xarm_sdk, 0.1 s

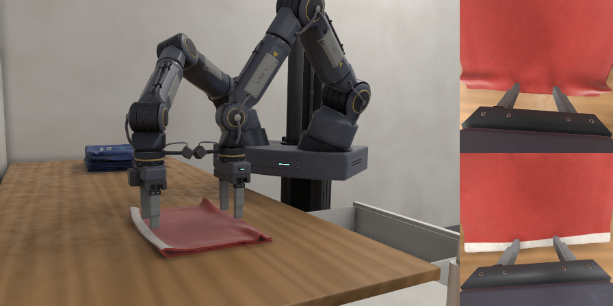R 620 -62 835, 0 0 -100, 54 84 0, 69. L 453 46 836, -1 0 -100, -54 -84 0, 69. Base. Camera 1254 544 1086, -84 -53 -12, -53 85 1
right.set_servo_cartesian([619.9, -61.9, 835.3, 179.9, -0.2, 147.3])
right.set_gripper_position(531)
left.set_servo_cartesian([453.3, 46.5, 835.6, 179.9, 0.3, -32.8])
left.set_gripper_position(531)
base.move(0.0, 0.0, 0.0)

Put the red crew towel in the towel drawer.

right.set_servo_cartesian([620.4, -61.0, 824.4, 179.9, -0.2, 147.3])
left.set_servo_cartesian([454.2, 46.4, 823.9, 179.9, 0.2, -32.8])
